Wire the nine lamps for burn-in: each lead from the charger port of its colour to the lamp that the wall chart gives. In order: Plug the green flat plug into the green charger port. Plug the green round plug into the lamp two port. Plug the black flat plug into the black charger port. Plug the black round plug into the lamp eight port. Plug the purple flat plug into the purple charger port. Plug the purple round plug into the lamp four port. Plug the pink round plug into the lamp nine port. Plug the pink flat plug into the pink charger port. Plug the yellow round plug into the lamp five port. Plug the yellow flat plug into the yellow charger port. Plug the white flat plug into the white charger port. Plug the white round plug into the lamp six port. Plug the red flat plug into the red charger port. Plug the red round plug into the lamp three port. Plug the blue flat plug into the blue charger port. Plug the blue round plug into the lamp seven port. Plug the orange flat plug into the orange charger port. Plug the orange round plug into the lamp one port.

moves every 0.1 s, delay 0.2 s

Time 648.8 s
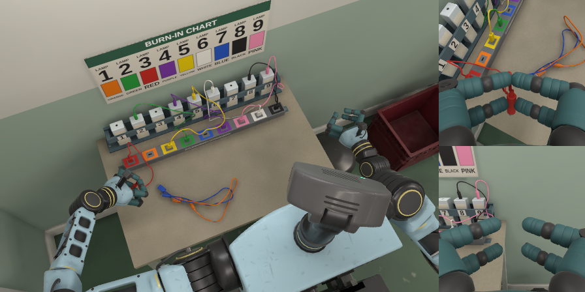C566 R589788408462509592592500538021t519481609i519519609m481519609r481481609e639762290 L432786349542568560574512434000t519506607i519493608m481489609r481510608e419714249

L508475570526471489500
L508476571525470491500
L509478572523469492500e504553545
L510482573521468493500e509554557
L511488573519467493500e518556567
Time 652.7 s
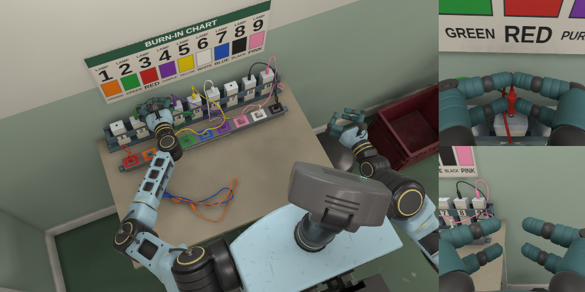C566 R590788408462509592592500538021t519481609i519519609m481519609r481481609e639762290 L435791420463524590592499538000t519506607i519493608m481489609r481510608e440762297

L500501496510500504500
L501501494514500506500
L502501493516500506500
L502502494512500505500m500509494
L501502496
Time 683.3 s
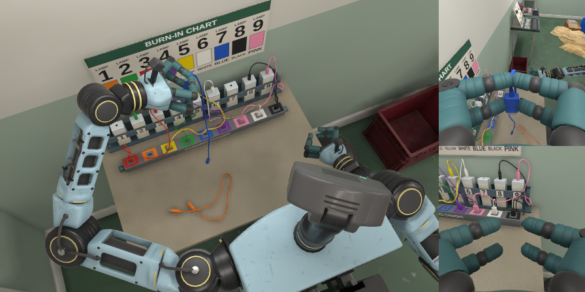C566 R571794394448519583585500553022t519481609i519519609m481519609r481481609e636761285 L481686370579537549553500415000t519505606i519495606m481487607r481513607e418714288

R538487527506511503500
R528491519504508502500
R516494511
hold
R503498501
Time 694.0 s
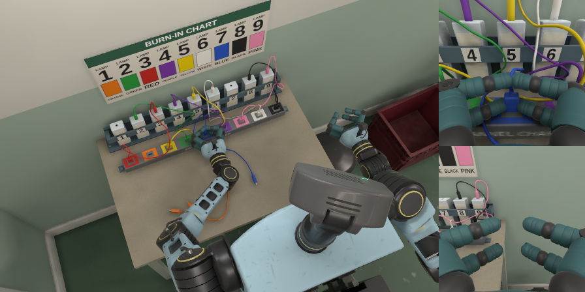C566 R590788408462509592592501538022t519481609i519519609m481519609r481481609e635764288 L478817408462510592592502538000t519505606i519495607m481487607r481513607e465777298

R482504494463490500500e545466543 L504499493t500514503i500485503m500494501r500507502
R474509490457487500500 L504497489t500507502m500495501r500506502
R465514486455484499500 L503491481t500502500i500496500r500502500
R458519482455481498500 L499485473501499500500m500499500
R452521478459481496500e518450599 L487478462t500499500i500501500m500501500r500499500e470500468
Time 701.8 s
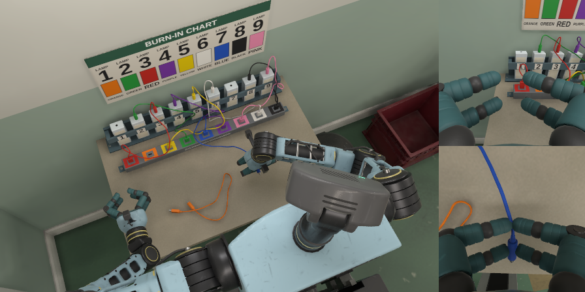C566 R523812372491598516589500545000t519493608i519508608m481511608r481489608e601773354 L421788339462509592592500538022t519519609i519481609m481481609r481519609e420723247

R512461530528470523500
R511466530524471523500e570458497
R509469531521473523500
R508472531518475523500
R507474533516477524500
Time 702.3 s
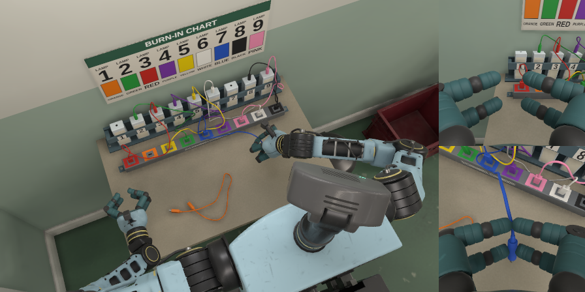C566 R526795385452578540564500577000t519493608i519507608m481511608r481489608e626762356 L421788339462509592592500538022t519519609i519481609m481481609r481519609e420723247

R506476535514479524500
R504477537512482524500
R502478537510485523500
R500480533508490520500
R500484529506494516500
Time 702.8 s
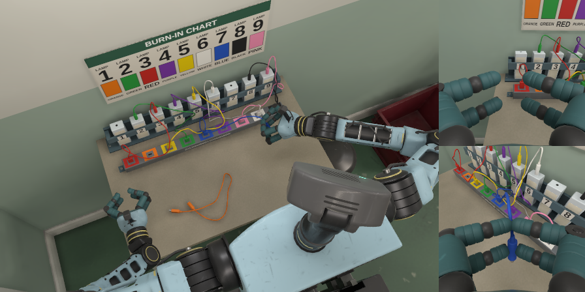C566 R527784398420550533538499593000t519494608i519507608m481511608r481489608e642745355 L421788339462509592592500538022t519519609i519481609m481481609r481519609e420723247

R499487525505498512500
R498488526505501511500
R492485532505505513500e485494517
R485481540506509515500e481512513
R482482539506512514500e480529506
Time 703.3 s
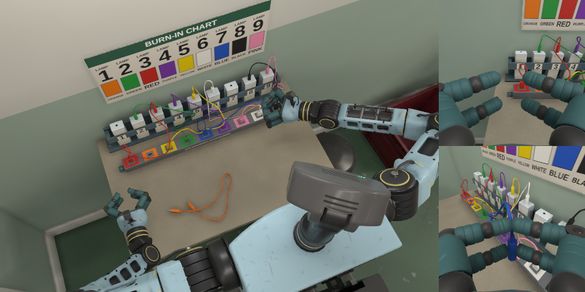C566 R525778409409529531532498595000t519494608i519507608m481511608r481489608e640734362 L421788339462509592592500538022t519519609i519481609m481481609r481519609e420723247

R483485535505515512500e481534501
R484489529504517509500e479527504
R483492526504520508500
R477495528504527506500
R471500531503533505500
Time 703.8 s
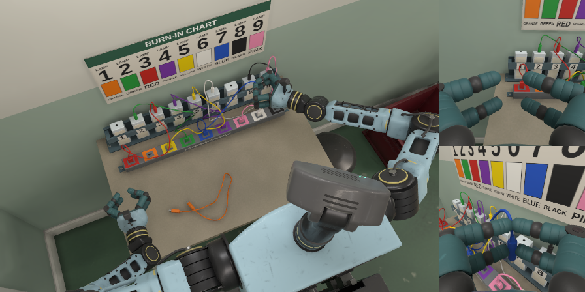C566 R518771424413510548548499588000t519494608i519507608m481511608r481489608e633742366 L421788339462509592592500538022t519519609i519481609m481481609r481519609e420722247

R467509534503539504500
R465519533502541503500
R470529527501537502500
R476535519500529501500
R486533511500518501500e447519492
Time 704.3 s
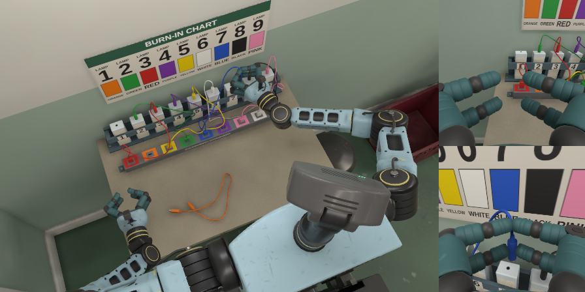C566 R506773439444502583583499556000t519494608i519507608m481511608r481489608e611750373 L421788339462509592592500538022t519519609i519481609m481481609r481519609e420723247

R493528506
R498517503
hold
R501503499
hold
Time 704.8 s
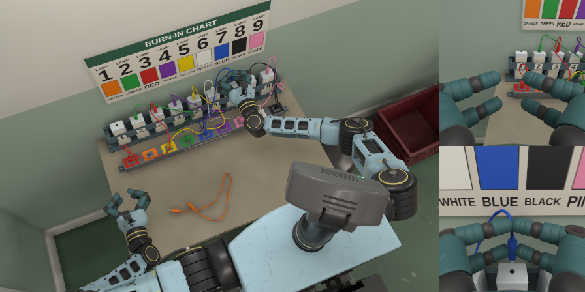C566 R501784444462501592592500538000t519494607i519507608m481511608r481489608e591758371 L421788339462509592592500538022t519519609i519481609m481481609r481519609e420722247

hold
hold
hold
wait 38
R500503502494501496500
R499507503489500493500
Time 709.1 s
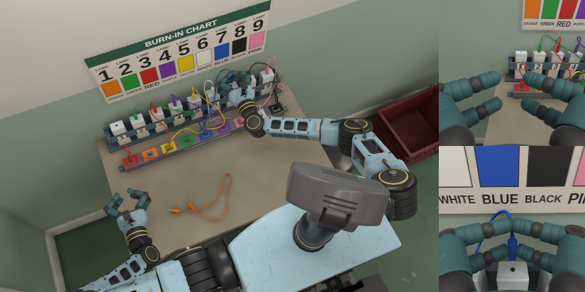C566 R501785444462501592592500538000t519494608i519506607m481511608r481489608e591758370 L421788339462509592592500538022t519519609i519481609m481481609r481519609e420723247

R499510504486500492500
R499511503486499493500
R500510502490500495500
R500507500
R501504500
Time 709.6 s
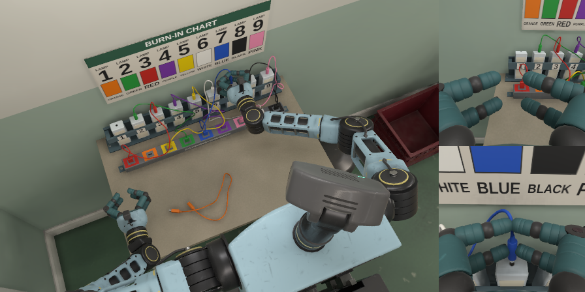C566 R500789446463518591592498538000t519494608i519506607m481511608r481489608e590757371 L421788339462509592592500538022t519519609i519481609m481481609r481519609e420723247

R501503500
hold
R501501501
R501500501
R501500502
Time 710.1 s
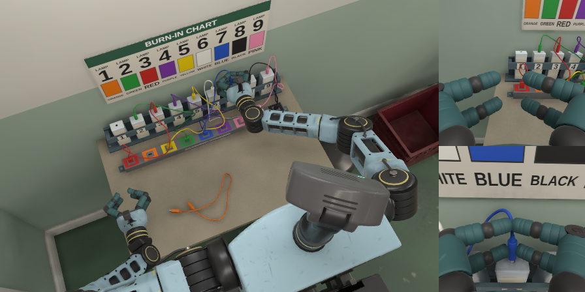C566 R500791446463521590592497538000t519494608i519506607m481511608r481489608e590756371 L421788339462509592592500538022t519519609i519481609m481481609r481519609e420723247

R501500501501500500500
R501500501502500501500
R501500499506500503500
R502501497510500504500
R503501495514500506500m500493496e495507494
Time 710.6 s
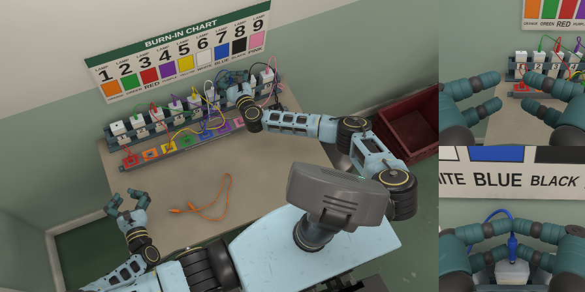C566 R500791446463520591592497538000t519494608i519506607m481511608r481490607e589757371 L421788339462509592592500538022t519519609i519481609m481481609r481519609e420723247

R504501494515500506500
R503501495512500505500
hold
hold
hold
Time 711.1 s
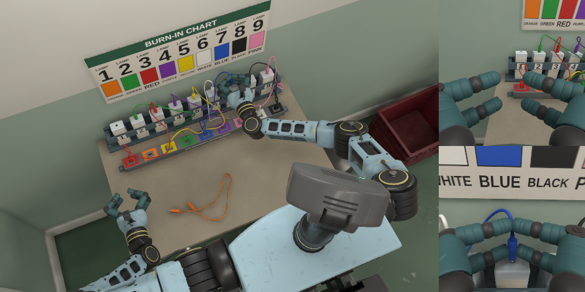C566 R501790445463502593593497538000t519494608i519506607m481511608r481490607e588759369 L421788339462509592592500538022t519519609i519481609m481481609r481519609e420723247

hold
R501502500t500505497i500492495m500492495r500508495
R501503500t500507495i500489492m500488492r500511492
R501505500i500489491m500488491
R501508500t500508494i500489491m500488491r500511492
R501509500
R501510500
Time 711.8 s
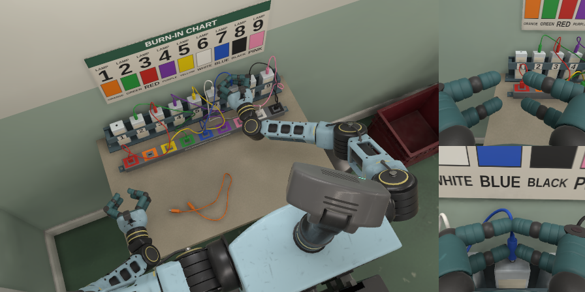C566 R501791444463501593593497537000t519494608i519506607m481511608r481490607e587760369 L421788339462509592592500538022t519519609i519481609m481481609r481519609e420723247

Rm500488491r500512492
hold
hold
R501502499t500507495r500511492 L501499500497504501500
R501500498t500502497i500494495m500492494r500507495 L504498501493509503500
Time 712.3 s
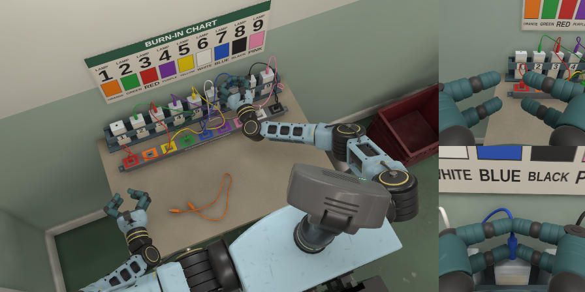C566 R501792444463501593593497537000t519495607i519506607m481511608r481490607e586760368 L421788339462509592592500538022t519519609i519481609m481481609r481519609e420723247

R501499497t500493500i500505499m500501499r500498499 L510498502486518507500
R502499495t500487501i500512501m500507501r500491501 L518500504480526510500
R503499492t500487502i500514502m500508501r500491502 L527505504475533515500
R506497488500501501500m500508501r500492502 L535509504472536518500
R512492483497506502500t500497501i500505501m500504501r500496501 L540515504473538520500
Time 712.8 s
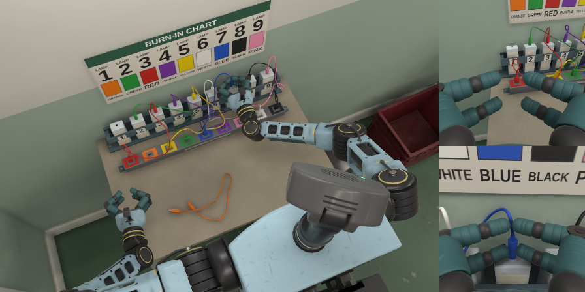C566 R501792444463501593593497537006t519488608i519510607m481513608r481488607e587760368 L424788340476519595597509522022t519519609i519481609m481481609r481519609e419715247

R520487479492512505500m500501500r500499500 L542518505474538521500
R535483478487520509500t500501500e520504497 L541521504476539520500
R551483479482525512500m500499500e526504496 L537523502477538519500
R566486481482527514500e534503494 L531524500478538517500e497527500
R576491483483524513500e543502492 L527523498478536515500
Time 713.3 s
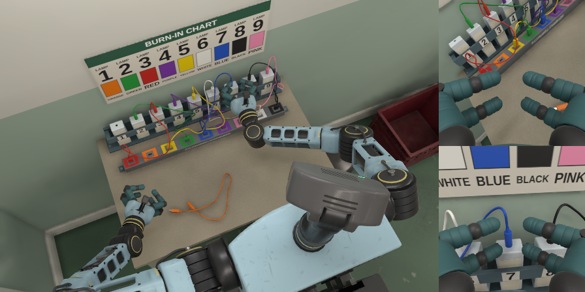C566 R506789437472507596596504528023t519480609i519519609m481520609r481481609e593762367 L440795342514552585588533466022t519519609i519481609m481481609r481519609e420707248

R581495483488518511500e554498489 L523521497478535513500
R583498481492512507500e564491486 L518521495478533513500
R583500478497504502500e572481482 L511521494477531515500
R581502474501497498500e577470478 L508521493477530518500
R579503470505490494500e579457474 L505522493477529523500
